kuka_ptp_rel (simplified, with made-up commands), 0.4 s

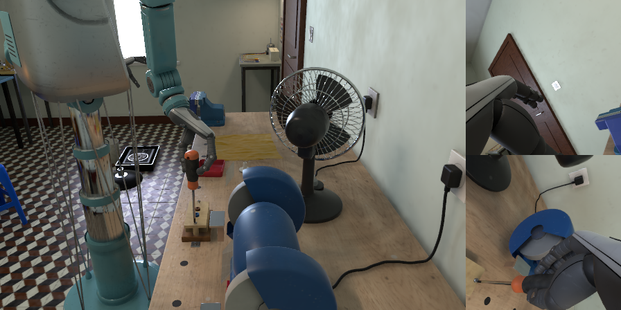R joints 0 101 -81 117 7 -62 127, 58 -623 196, -41 -27 -87, 57 -82 -1, 22, tips 14 28 124, 21 64 125, 3 67 125. L joints -33 23 4 109 7 9 27, 365 306 223, 71 -22 -67, -70 -10 -71, 96, tips 15 12 123, 21 -106 124, 4 -106 125. Torso joints 596. Base. Camera -335 -1312 577, 54 74 -41, 80 -60 -2

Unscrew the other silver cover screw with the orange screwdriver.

R: PTP_REL {A1 0.10, A2 1.79, A3 0.04, A4 1.72, A5 0.29, A6 0.01, A7 0.00}
R: GRIP(7.1)
L: PTP_REL {A1 0.03, A2 0.13, A3 0.02, A4 -0.16, A5 0.08, A6 0.12, A7 0.10}
